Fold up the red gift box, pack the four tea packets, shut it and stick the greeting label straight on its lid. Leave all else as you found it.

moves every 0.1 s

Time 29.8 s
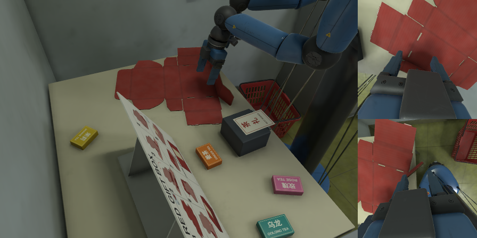C546 R549668521484596522591506541059e639601516 L530665461478597489452499588077e600605412

R499498517496553495500 L524501480501450499500
R500498516497552495506 L525502480501448499496
R500498513497545496500 L526501481501448499500
R500498509498532498500 L526501481501449500500
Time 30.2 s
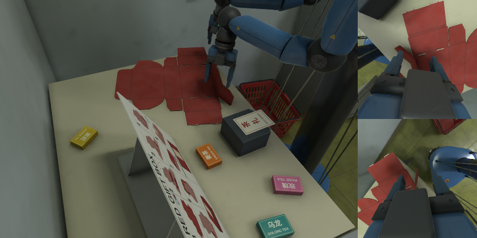C546 R549667527506598520596500470071e626604513 L541665453492598479404499528073e602605409

R500499505499518499500 L526502482501449500500
R501500501500507499500 L526502483501450499500
L522501486501458499500
R500500500 L515500490501470500497
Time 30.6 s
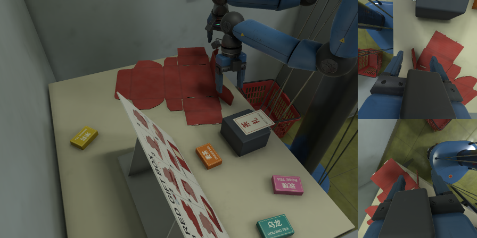C546 R549667528509598519592499460071e623605512 L551666446507598481408499462073e607606405

L508501495500483500500
L503501498
L500500500500499500500
hold
